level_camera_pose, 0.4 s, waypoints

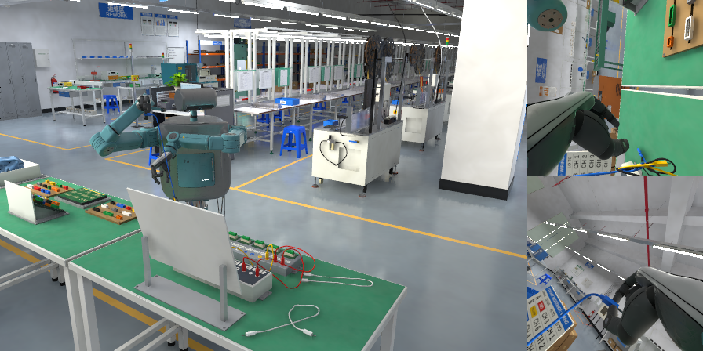R -498 262 1763, 15 58 -80, 11 -82 -57, 0, tips 18 35 106, 19 56 108, 7 45 62. L -472 592 1890, 30 82 -50, 86 0 51, 14, tips 15 -26 124, 15 -68 125, 7 -43 74. Base. Camera 832, 0 28 96, 100 -1 0
R376565691515558420511418443000t500500500i500500500m500500500 L382648722530582450586500551014t500500500i500500500m500500500 B500500500

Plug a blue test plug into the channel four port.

R376565691516557420511418444000t502517490i504483486m500499501 L382648722530582450586500551015
